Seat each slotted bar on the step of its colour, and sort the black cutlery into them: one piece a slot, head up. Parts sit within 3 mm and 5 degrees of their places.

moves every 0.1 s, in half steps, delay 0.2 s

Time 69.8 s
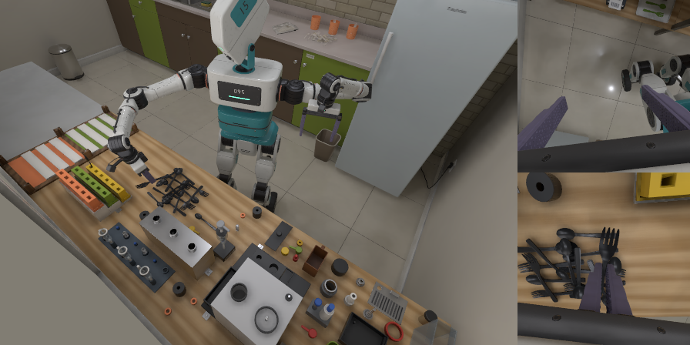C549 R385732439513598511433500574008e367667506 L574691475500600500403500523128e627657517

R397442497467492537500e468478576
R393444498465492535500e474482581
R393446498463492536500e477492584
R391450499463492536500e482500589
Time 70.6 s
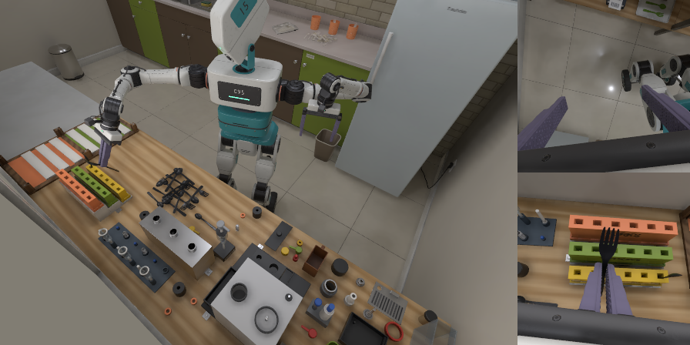C549 R338708437464583457424500565008e355661541 L574691475500600500403500523128e627657517

R391464497458494533500
R403476491464494527500
R422490481475494520500
R447504476484498511500
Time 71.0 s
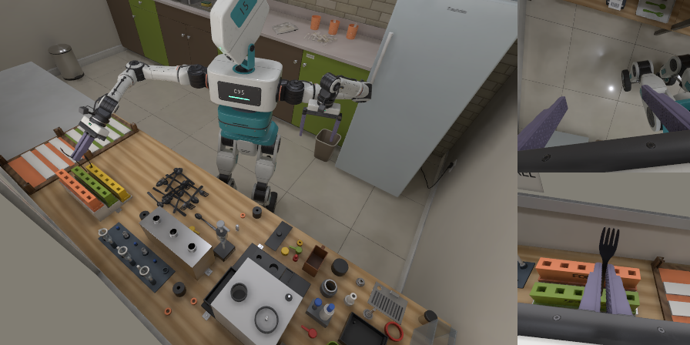C549 R313699436449553433420500561008e355662557 L574691475500600500403500523128e627657517

R470512477
R485510486
hold
hold
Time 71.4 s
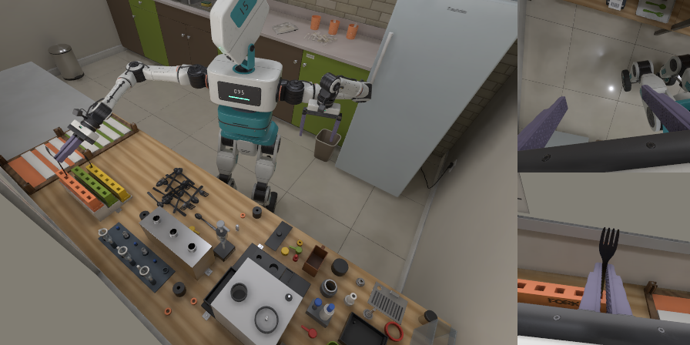C549 R301698432446539425419500558008e355663555 L574691475500600500403500523128e627657517

hold
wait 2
R500500500498500501500
R501500498
hold
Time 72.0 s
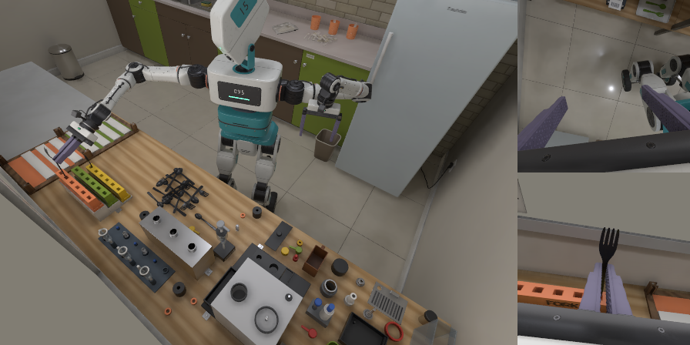C549 R300699431446539425419500559008e355663554 L574691475500600500403500523128e627657517

hold
hold
R501508502502502499500
R501516502502506499500
R500522500
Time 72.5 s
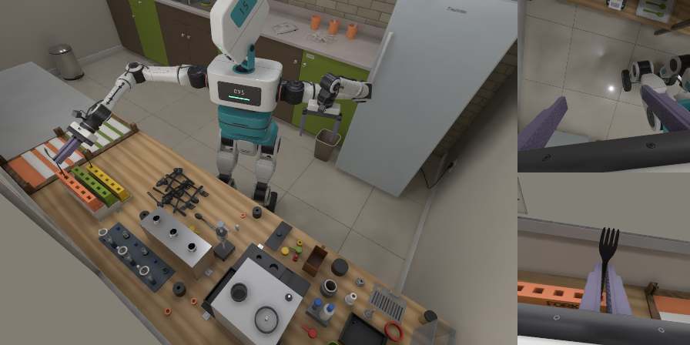C549 R300699431446539425419500559008e355663554 L574691475500600500403500523128e627657517

R499530498
R498542501
R498550501
R500544500
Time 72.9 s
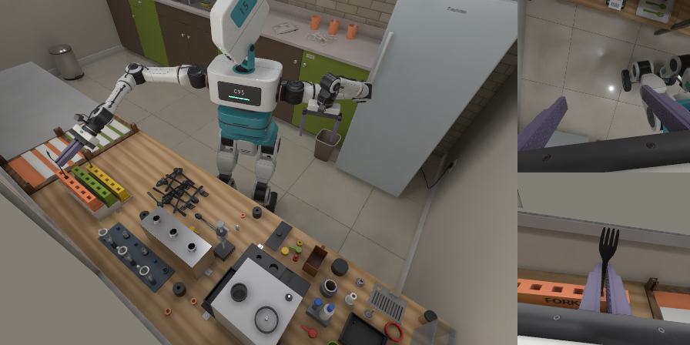C549 R301704431444539427420500561008e355664553 L574691475500600500403500523128e627657517

R500536500
R500520500
R500506500
hold
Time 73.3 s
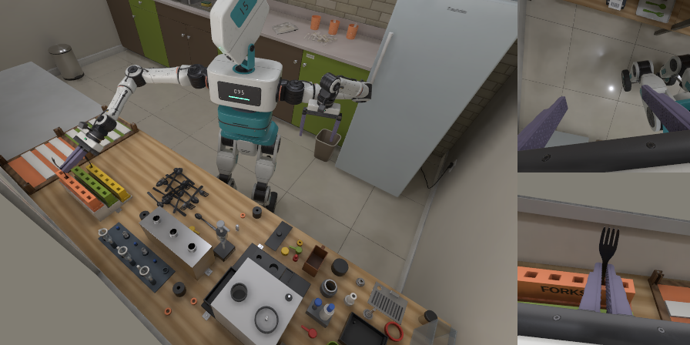C549 R300713431444539427420500561008e355666551 L574691475500600500403500523128e627657517

R500500500
R500500500500500500510
R500500500500500500507
hold
hold
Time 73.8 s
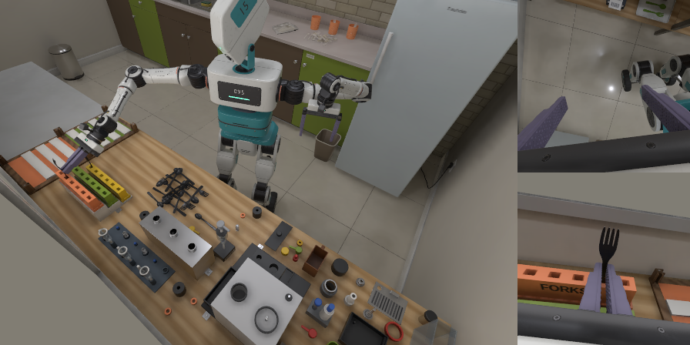C549 R300714431444539427420500561012e355666551 L574691475500600500403500523128e627657517

R501498502
R510494512
R520486525
R534482536502496499500
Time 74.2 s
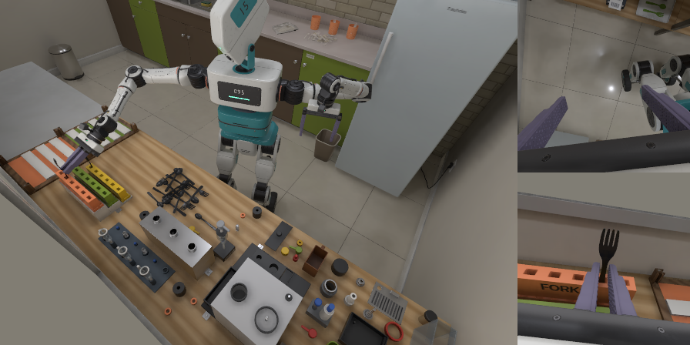C549 R301714431444539427421500561015e355666551 L574691475500600500403500523128e627657517

R542480542505492496500
R548490534510482493500
R550500523514470492500
R551504516516466491505
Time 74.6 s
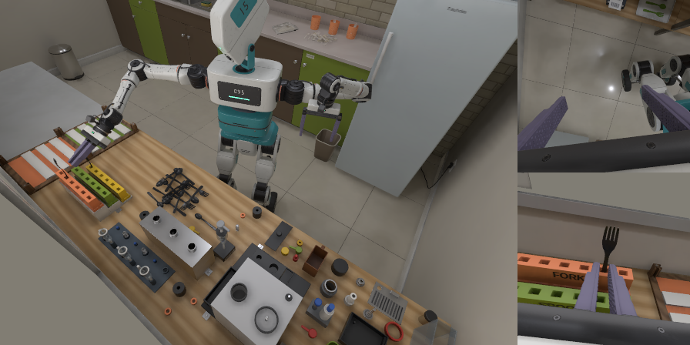C549 R308710440448542426418500557015e356663560 L574691475500600500403500523128e627657517

R550504514518466491500
R551504510519466492500
R551506510519464494500
R556508513523460493500
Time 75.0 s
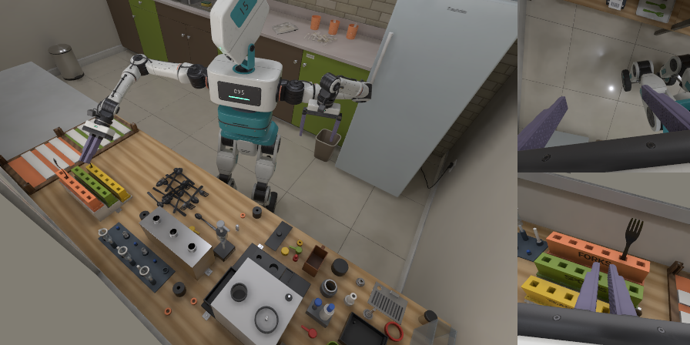C549 R319711444470555422407500535015e357660568 L574691475500600500403500523128e627657517

R572510516529450493500
R588510516534440496500
R592510517536436502500
R591512517535436506500
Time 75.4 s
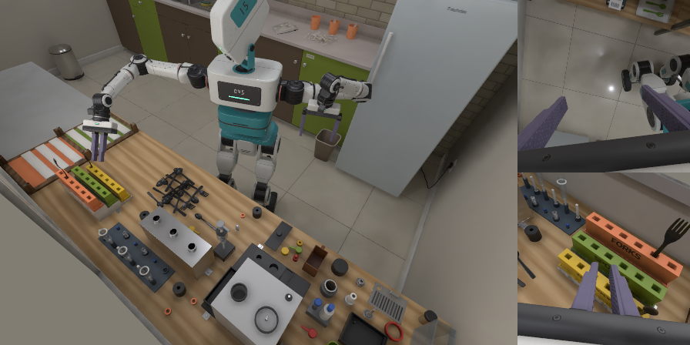C549 R333713447498570429400500502020e357659567 L574691475500600500403500523128e627657517

R586514516536438510500
R583516513536438515500e493506425 Le498500501
R580518510533438520500
R577518507530440523500
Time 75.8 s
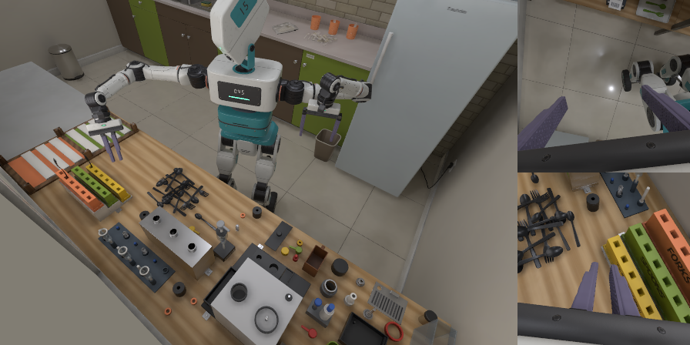C549 R353715451522587455410500456020e355662556 L574691475500600500403500523128e627657517

R574522505528440525500
R571520500523438529500e507498419
R572520496519438530500
R569520494516440533500
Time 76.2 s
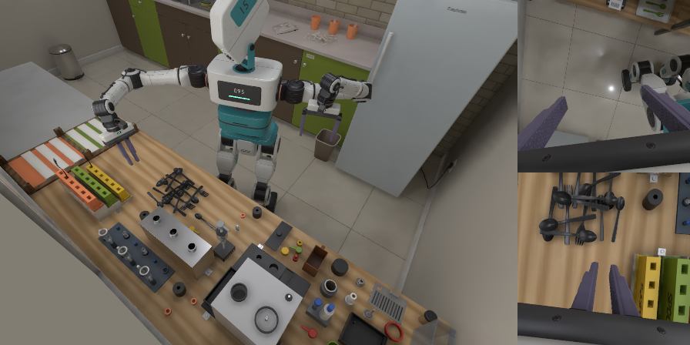C549 R370719452519597485441499420020e355663539 L574691475500600500403500523128e627657517

R567524493512440534500
R564526490508440535500
R563528486504440534500
R559528483499440534500
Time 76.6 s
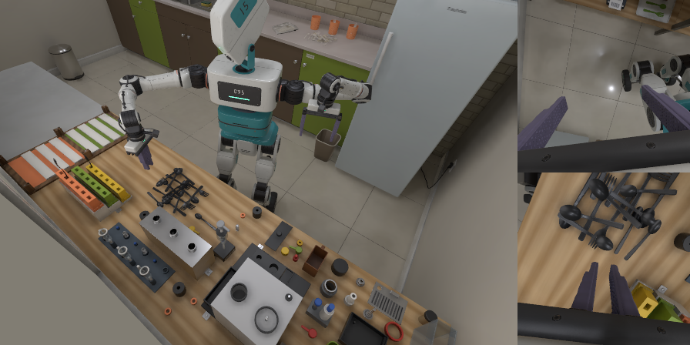C549 R385724451496600500484499401020e359663522 L574691475500600500403500523128e627658517

R559528481496440535500
R559528481491438534500e528504452
R559528483487438533500e524506462
R558530483482442530500e522514469
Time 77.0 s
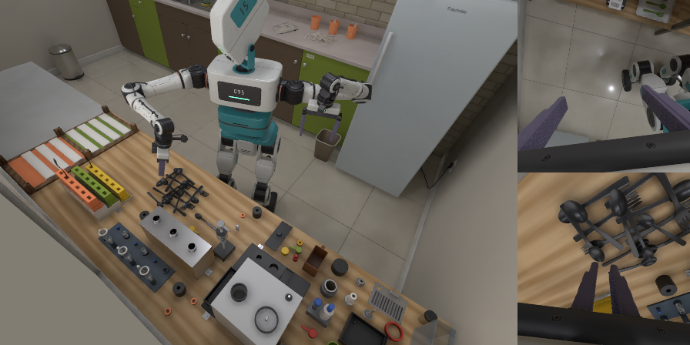C549 R398730447470595490530500405020e365665509 L574691475500600500403500523128e627657517

R552536485482448524500e517520478
R542538486484458517500e513520486
R525538493490474509500
R510530497495488504500
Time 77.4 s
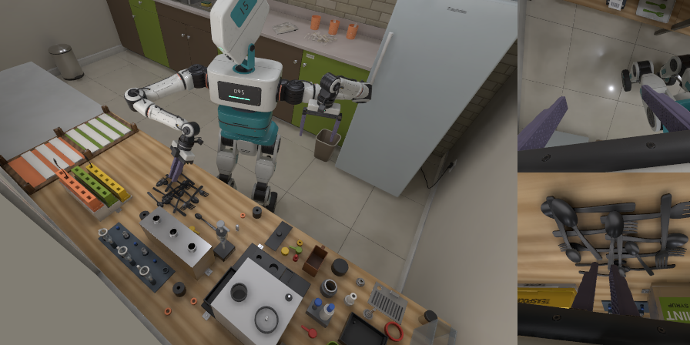C549 R410737443460584464567500426020e370668502 L574691475500600500403500523128e627657517

R502514499
R500502500500500500500
R500500500
hold
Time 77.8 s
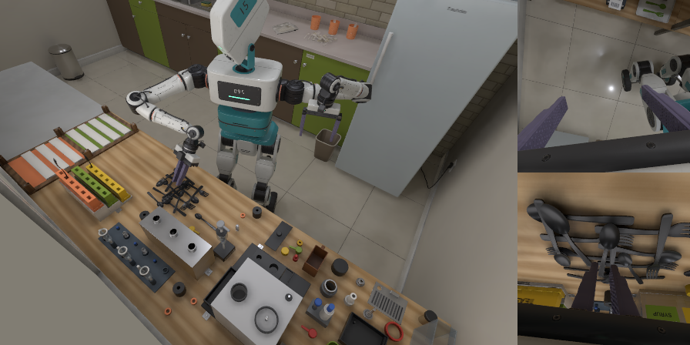C549 R412742443461582457573499432020e371671501 L574691475500600500403500523128e627657517

R498506501
R498518501
R498530501502502499500
R500534500
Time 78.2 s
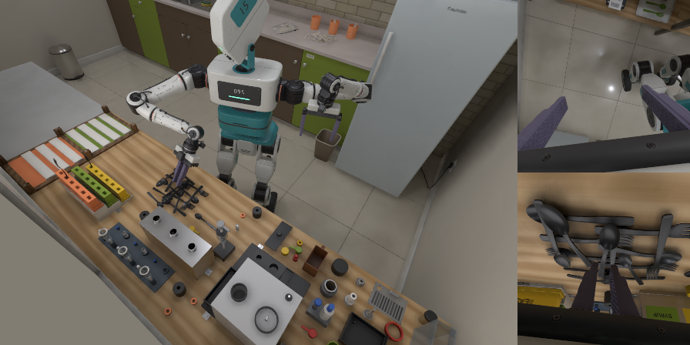C549 R412743443461582458573500432020e371671501 L574691475500600500403500523128e627657517

R500528500500500500480
R500516500
hold
hold
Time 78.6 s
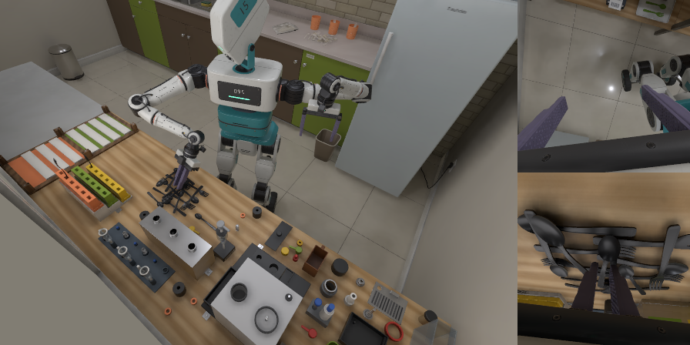C549 R412750443461582459573500431020e372674500 L574691475500600500403500523128e627657517

hold
hold
R500492500
R500478500
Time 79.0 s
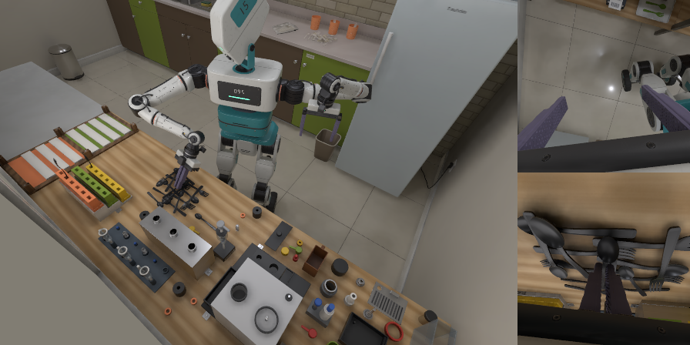C549 R412750443461582458573500431007e372675500 L574691475500600500403500523128e627657517

R494464500502506499500
R481452499507516494500
R463450501511530486500
R442458502515546479500
